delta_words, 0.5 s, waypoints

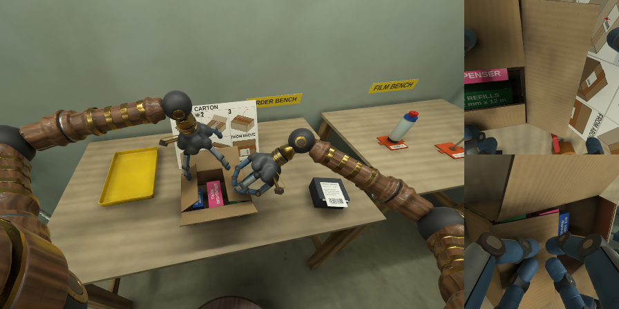R 27 597 424, -69 71 -13, -62 -50 60, 18, tips 0 -18 178, 20 1 179, 0 20 179, -19 0 178. L -111 546 543, 15 96 25, -84 -1 55, 195, tips 0 110 179, 110 0 179, 0 -110 179, -110 0 179. Base. Head 9 45. Camera 730, 0 71 71, 100 0 0

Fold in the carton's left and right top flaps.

R right 15 up 13 tipaway 0 open 2t500496502i500499500m500499499r499500501 L right 23 down 48 away 5 tipnear 2 tipleft 11t500500500i497499501m500500500r500500500 B500500500
